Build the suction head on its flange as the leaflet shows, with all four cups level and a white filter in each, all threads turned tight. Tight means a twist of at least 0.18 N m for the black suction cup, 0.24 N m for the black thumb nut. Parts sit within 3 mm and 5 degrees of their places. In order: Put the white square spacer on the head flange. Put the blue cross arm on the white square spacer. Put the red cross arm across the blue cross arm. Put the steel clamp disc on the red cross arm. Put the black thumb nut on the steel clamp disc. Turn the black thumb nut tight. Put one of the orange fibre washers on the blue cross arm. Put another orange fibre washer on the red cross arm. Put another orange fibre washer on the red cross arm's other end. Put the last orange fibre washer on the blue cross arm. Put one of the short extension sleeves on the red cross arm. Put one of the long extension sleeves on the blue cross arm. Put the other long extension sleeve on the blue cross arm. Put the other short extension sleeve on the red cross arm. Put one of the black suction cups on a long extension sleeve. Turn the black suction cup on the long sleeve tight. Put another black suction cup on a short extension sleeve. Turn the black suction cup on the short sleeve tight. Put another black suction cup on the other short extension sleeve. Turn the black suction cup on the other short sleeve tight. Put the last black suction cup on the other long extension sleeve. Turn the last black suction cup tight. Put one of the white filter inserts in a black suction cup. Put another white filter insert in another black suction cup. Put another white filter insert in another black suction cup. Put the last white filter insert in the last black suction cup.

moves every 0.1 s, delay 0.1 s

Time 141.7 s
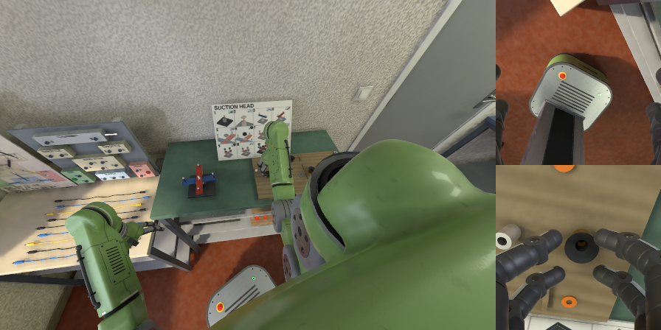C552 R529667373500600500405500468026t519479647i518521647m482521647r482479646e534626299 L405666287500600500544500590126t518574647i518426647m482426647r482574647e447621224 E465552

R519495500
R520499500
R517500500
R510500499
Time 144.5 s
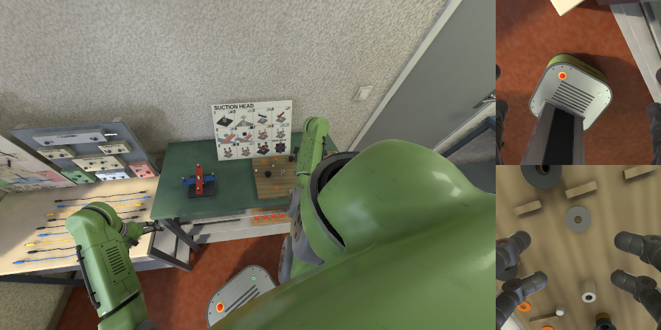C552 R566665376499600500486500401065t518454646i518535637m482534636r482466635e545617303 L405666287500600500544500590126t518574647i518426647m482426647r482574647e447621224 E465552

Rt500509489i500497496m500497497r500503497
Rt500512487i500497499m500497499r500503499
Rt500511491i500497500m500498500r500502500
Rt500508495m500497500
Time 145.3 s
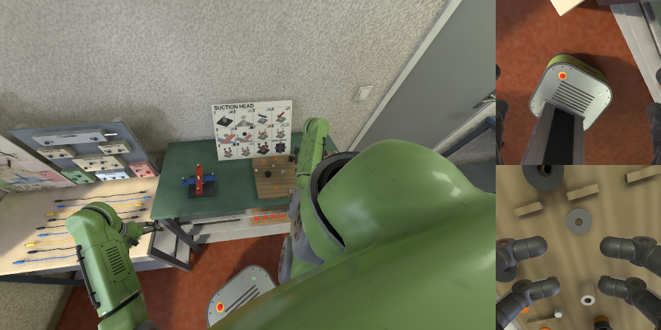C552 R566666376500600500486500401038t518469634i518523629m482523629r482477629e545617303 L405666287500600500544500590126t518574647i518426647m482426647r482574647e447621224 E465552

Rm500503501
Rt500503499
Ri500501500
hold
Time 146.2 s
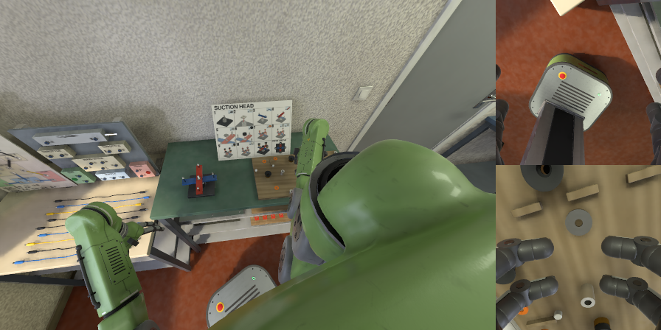C552 R566667376500600500486500401035t518474631i518525631m482525631r482474631e545617303 L405666287500600500544500590126t518574647i518426647m482426647r482574647e447621224 E465552

R500514499
R500514499
R499515499
R500514499
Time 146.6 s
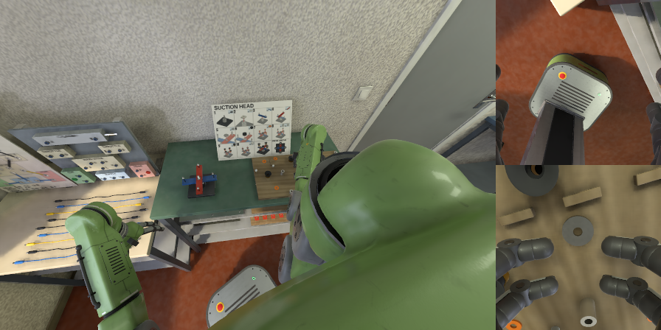C552 R566674376500600500486500401035t518474631i518525631m482525631r482474631e545620303 L405666287500600500544500590126t518574647i518426647m482426647r482574647e447621224 E465552

R500514499
R500511499
R500507499
hold
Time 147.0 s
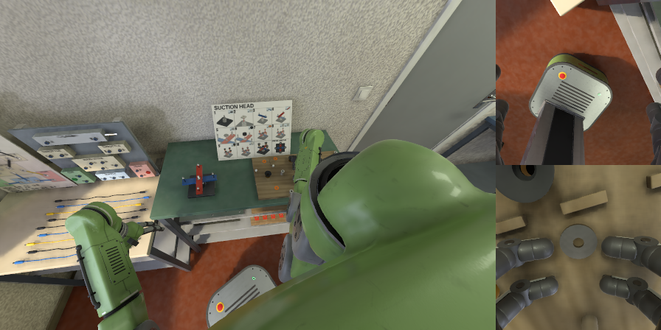C552 R566680376500600500486500401035t518474631i518525631m482525631r482474631e545623302 L405666287500600500544500590126t518574647i518426647m482426647r482574647e447621224 E465552

hold
Rt500502500i500498500m500498500r500502500
Rt500505500i500495500m500495500r500505500
hold
Rt500504500i500495500m500495500r500505500
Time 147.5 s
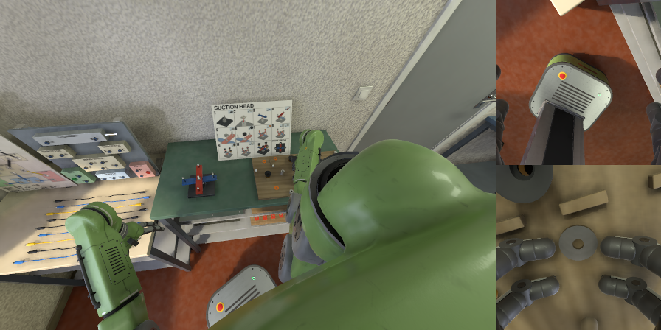C552 R566680376500600500486500401031t518476631i518524630m482524630r482476630e545623302 L405666287500600500544500590126t518574647i518426647m482426647r482574647e447621224 E465552

Ri500495500m500495500r500505500
Rt500502500i500495500m500495500r500505500
Rt500498500i500501500m500495500r500505500
R500500499i500501500m500495500r500505500
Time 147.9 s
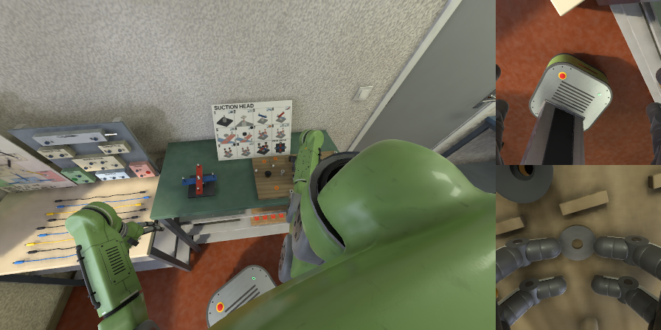C552 R566680376500600500486500401023t518480631i518519631m482517630r482482631e545623302 L405666287500600500544500590126t518574647i518426647m482426647r482574647e447621224 E465552

Rm500495500r500505500
Rm500495500r500505500
Rm500495500r500505500
Rm500495500r500505500
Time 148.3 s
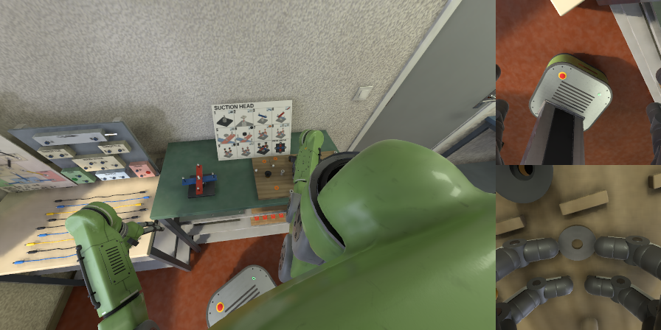C552 R566680376500600500486500401026t518478630i518520630m482512630r482488631e545623302 L405666287500600500544500590126t518574647i518426647m482426647r482574647e447621224 E465552

Rm500495500r500505500
Rm500495500r500505500
Rt500505499i500496499m500498498r500502498
Rt500507498i500494498m500497497r500504497
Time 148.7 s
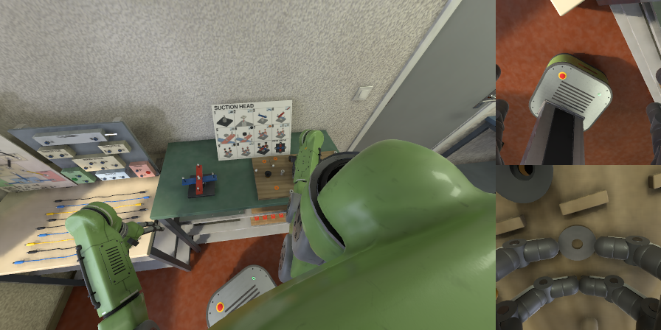C552 R566680376500600500486500401026t518478631i518520631m482507631r482493631e545623302 L405666287500600500544500590126t518574647i518426647m482426647r482574647e447621225 E465552

Rt500506499m500496497
hold
hold
hold
R500497498
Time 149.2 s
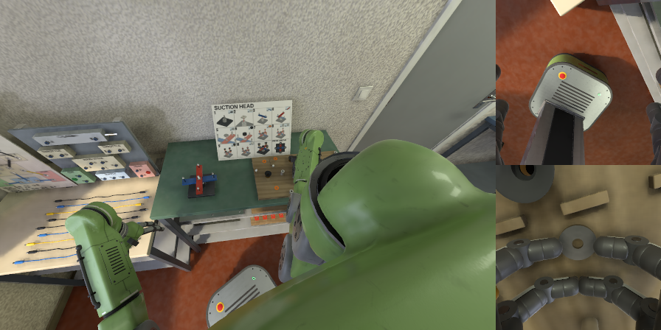C552 R566680376500600500486500401023t518481631i518519631m482506630r482494630e545623302 L405666287500600500544500590126t518574647i518426647m482426647r482574647e447621225 E465552

R499493498
R498487499t500504499i500494498
R493482499
R480478497
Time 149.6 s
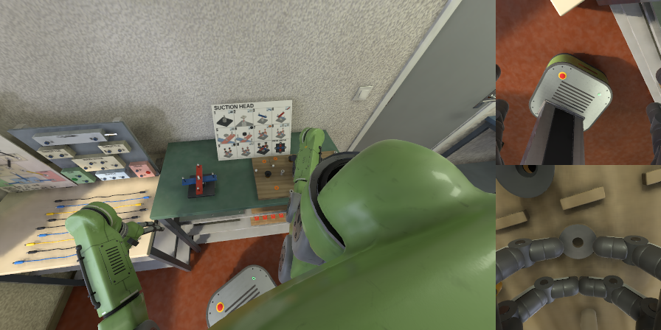C552 R566677376500600500486500401021t518482631i518519631m482506630r482494630e545623302 L405666287500600500544500590126t518574647i518426647m482426647r482574647e447621224 E465552

R464477494e488490493 Le500501500
R453480493
R448484493
R445489493
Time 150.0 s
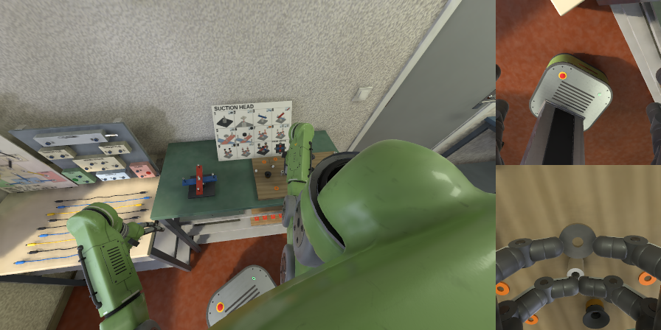C552 R551669374500600501486501401021t518482632i518519631m482506630r482494630e540620299 L405667287500600500544500590126t518574647i518426647m482426647r482574647e447622225 E465552

R445490493499499500500
R445492492
R444491493
R444492493
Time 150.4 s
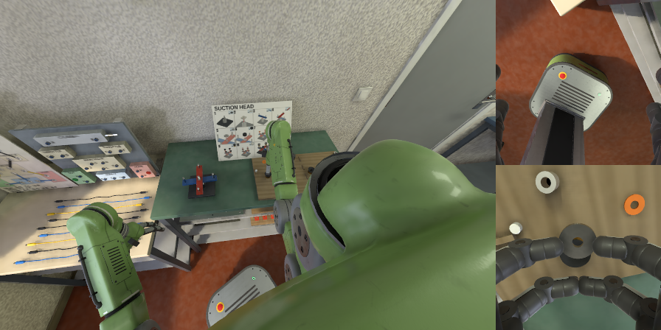C552 R528665372501600500487500401021t518482632i518519631m482506630r482494630e534620297 L405667287500600500544500590126t518574647i518426647m482426647r482574647e447622224 E465552

R445492493
R445493492
R445492492500499501500
R445492492
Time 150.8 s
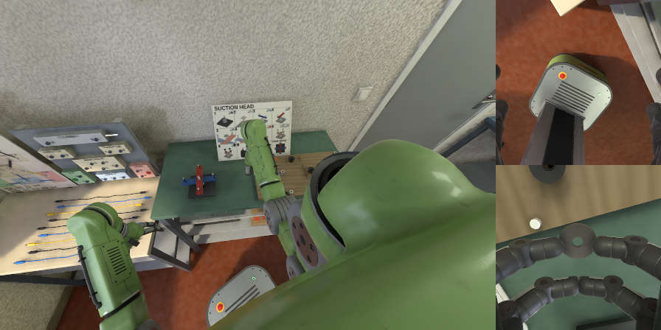C552 R505662369501600500487500401021t518482632i518519631m482506630r482494630e528619297 L405667287500600500544500590126t518574647i518426647m482426647r482574647e447622225 E465552

R445491493
R445492493
R445492493t500505497
R445492493
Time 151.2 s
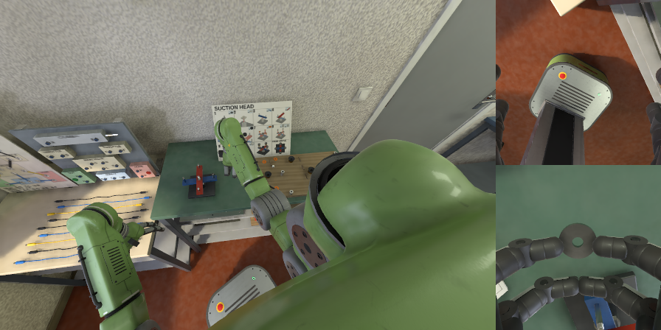C552 R482659366501600500488500401021t518482632i518519631m482506630r482494630e519617301 L405667287500600500544500590126t518574647i518426647m482426647r482574647e447622224 E465552

R445492493500499501500
R445493492
R445494492
R447497493
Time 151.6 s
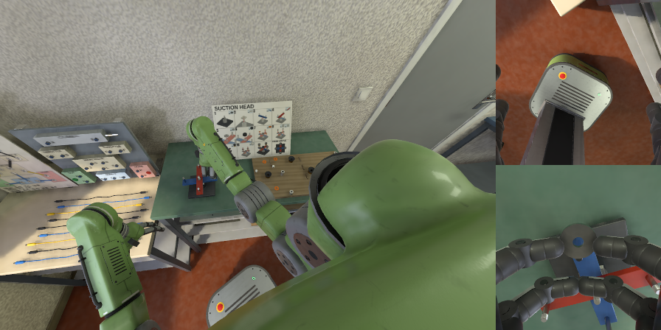C552 R459657363501600499488500401021t518482631i518519631m482506630r482494630e507614305 L405667287500600500544500590126t518574647i518426647m482426647r482574647e447622224 E465552

R450501494
R463507496
R478510497
R492508498
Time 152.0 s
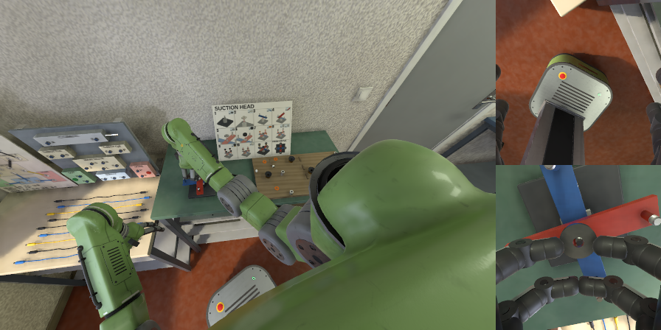C552 R441658361502600499488499401021t518482631i518519631m482506630r482494630e495612309 L405667287500600500544500590126t518574647i518426647m482426647r482574647e448622224 E465552

R499502500501499502500
hold
hold
hold
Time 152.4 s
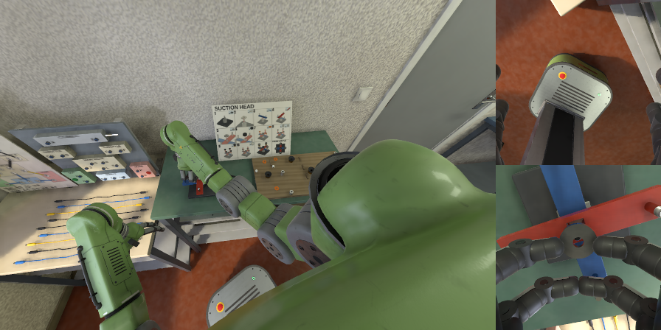C552 R439660361500600500489500401021t518482631i518519631m482506630r482494630e494613309 L405667287500600500544500590126t518574647i518426647m482426647r482574647e447622224 E465552

hold
hold
R502500500
hold
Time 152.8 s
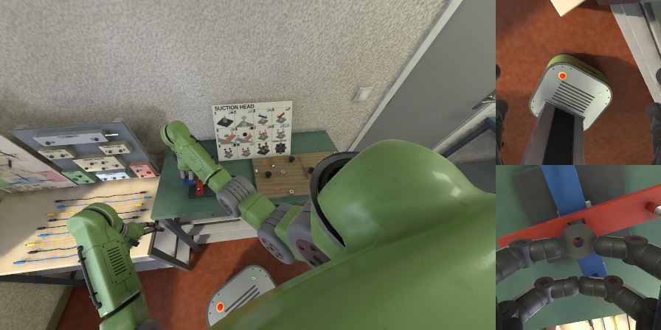C552 R439660361500600500489500401021t518482631i518519631m482506630r482494630e494613309 L405667287500600500544500590126t518574647i518426647m482426647r482574647e448622224 E465552

hold
hold
hold
R500501499
R500505499
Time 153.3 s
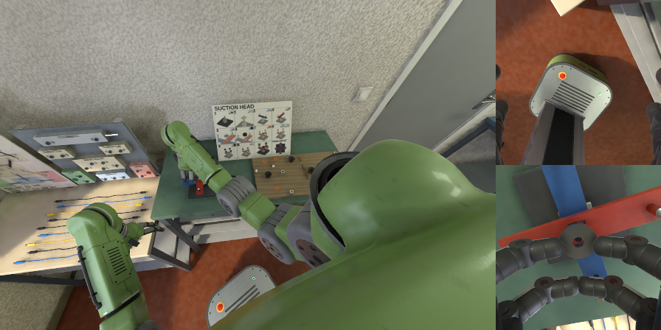C552 R439660361500600500489500401021t518482631i518519631m482506630r482494630e494613309 L405667287500600500544500590126t518574647i518426647m482426647r482574647e447622224 E465552

R501508500
R501509500
R501509499
R501508499
